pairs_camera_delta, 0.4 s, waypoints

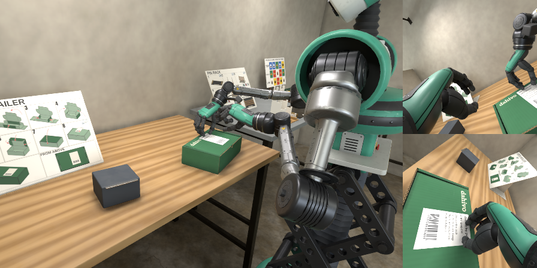R 23 -6 1210, -9 93 35, -81 13 -57, 25, tips 14 27 124, 21 67 125, 5 67 125, -13 67 122, -28 70 110. L 78 -36 973, -64 44 63, 51 86 -7, 24, tips 15 -27 125, 23 -66 125, 6 -66 125, -10 -40 66, -22 -39 59. Base. Camera 1308, 6 -93 -36

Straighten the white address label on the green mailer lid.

R: position x=+18 y=-3 z=-12 rotation rx=+0.2 ry=-3.9 rz=-1.6 grip=+15 thumb thumb_x=-5 thumb_y=-14 thumb_z=+2 index index_x=+0 index_y=+1 index_z=+0 middle middle_x=-1 middle_y=+0 middle_z=+0 little little_x=+0 little_y=+1 little_z=+0 | L: position x=-2 y=+0 z=+2 rotation rx=-0.1 ry=+0.0 rz=-0.1 grip=-1 thumb thumb_x=+0 thumb_y=+0 thumb_z=+0 index index_x=+0 index_y=+0 index_z=+0 ring ring_x=+0 ring_y=+0 ring_z=+0 little little_x=+0 little_y=+0 little_z=+0 | base forward=+0 left=+0 turn_left=+0.0
